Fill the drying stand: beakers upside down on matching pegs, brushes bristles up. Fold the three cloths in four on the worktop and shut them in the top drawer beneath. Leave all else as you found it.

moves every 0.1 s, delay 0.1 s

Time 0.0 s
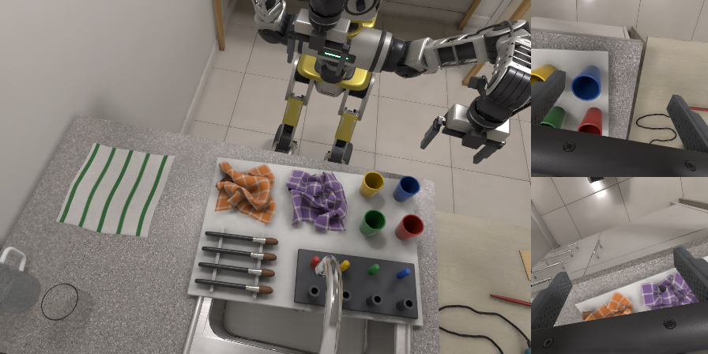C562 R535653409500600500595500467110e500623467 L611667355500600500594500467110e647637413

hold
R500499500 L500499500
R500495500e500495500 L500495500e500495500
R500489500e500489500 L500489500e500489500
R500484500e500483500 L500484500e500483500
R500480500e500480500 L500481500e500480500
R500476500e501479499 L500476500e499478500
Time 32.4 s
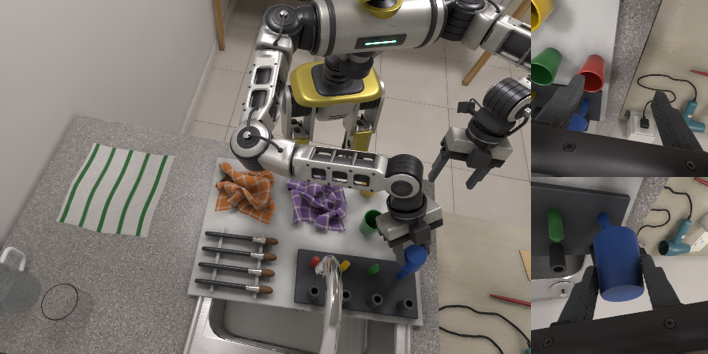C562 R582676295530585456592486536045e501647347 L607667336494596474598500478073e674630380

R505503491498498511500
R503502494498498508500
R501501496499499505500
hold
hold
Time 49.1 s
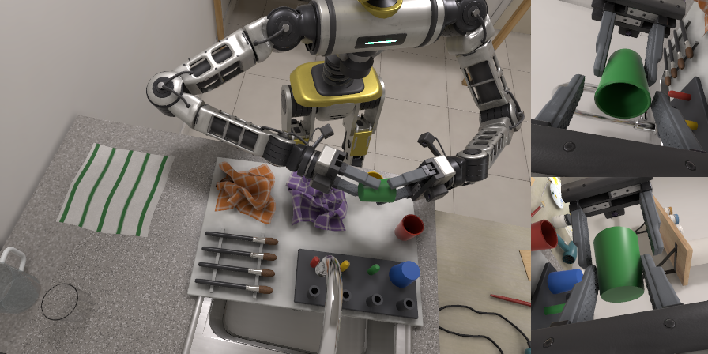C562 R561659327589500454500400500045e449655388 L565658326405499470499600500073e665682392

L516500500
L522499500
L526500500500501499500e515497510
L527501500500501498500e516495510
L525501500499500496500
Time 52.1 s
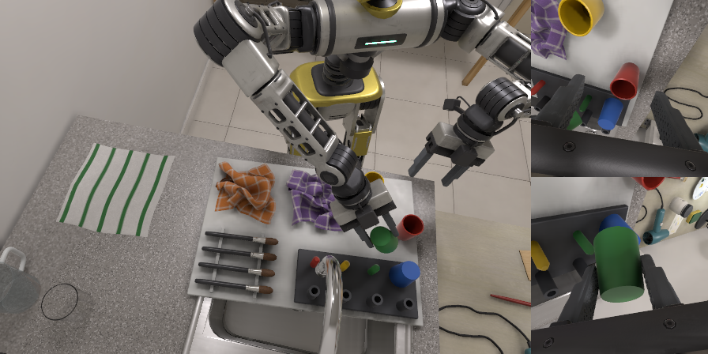C562 R566672305552575459585456529045e490592365 L596668340481595475597514480073e671639377

R500506489498498514500e517500493 L505501503499501488500
R500505489498498514500e517501492 L504501502499501492500
R501505489497497515500e515503491 L502501502499501496500
R500505489497497515500e515505491 L501500501500500498500
R500505490498498514500e514507491
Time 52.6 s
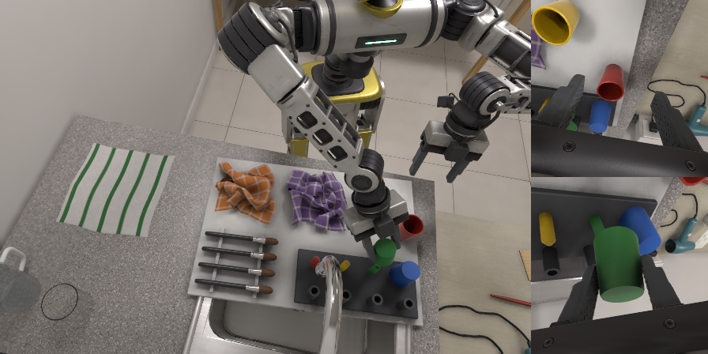C562 R566676299533584456592483535045e499594361 L598668341494596474598500478073e668635374

R501503490498498512500e512507492
R501503492498498510500e509507493
R500502495498499507500e505506495
R500501497499499505500e502505496
hold
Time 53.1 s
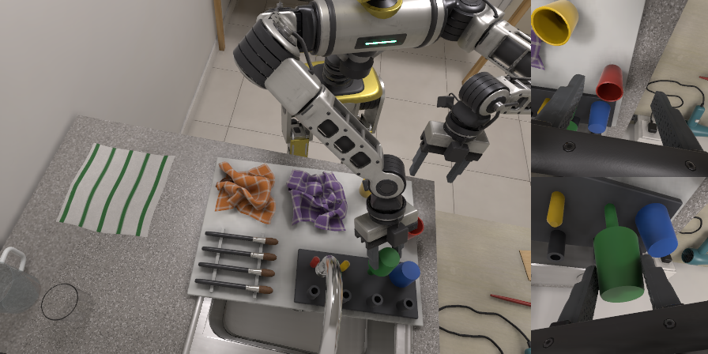C562 R567677295519586454592500538045e503597357 L598668341494597474598500478073e667635374

R500500500
hold
hold
R500502500
R500505500e497505498
R500509500e496509496
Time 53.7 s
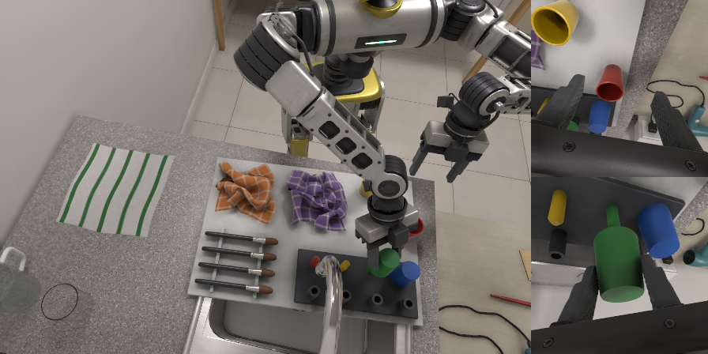C562 R567678295519587454592500539045e503598357 L598668341494597474598500478073e667635374

R500512500e496510495
R500515500e496513493
R500517500e495516493
R500518500e494518493
R500517500e494518493
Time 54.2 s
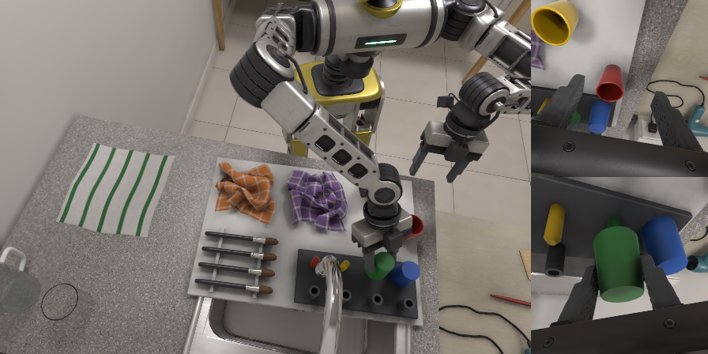C562 R567686295519587454592500539045e501606353 L598668341494597475598500478073e667636374

R500515500e495516494
R500513500e497513496
R500510500e497511497
R500507500e497510497
R500505500e497508498
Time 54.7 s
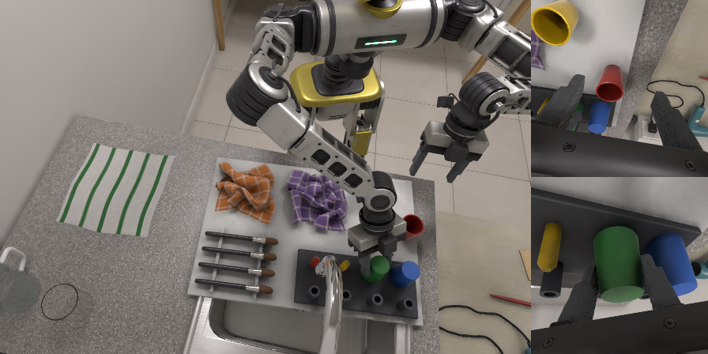C562 R567693295519587454592500539045e499613351 L598668341494597474598500478073e667635374

R500503500e497506499
Re497503500
hold
hold
R500500500500500500513
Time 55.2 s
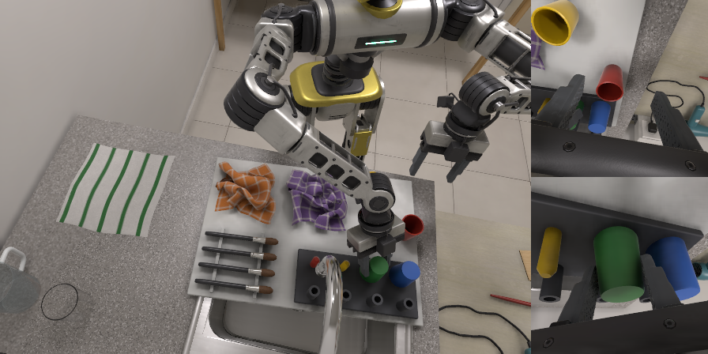C562 R567693295519587454592500539045e498615350 L598668341494597474598500478073e667635374

hold
hold
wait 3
R500497500
R500493501
R500486501
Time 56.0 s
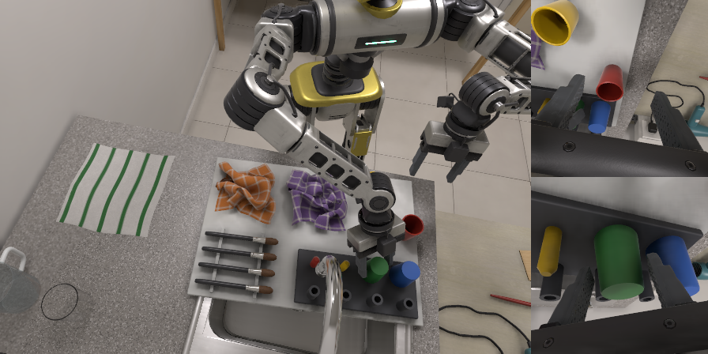C562 R567692295519587454592500538058e498614350 L598668341494597474598500478073e667635374

R500481501
R500477502
R499476503500500499500
R498478504501501496500
R497481506501501494500
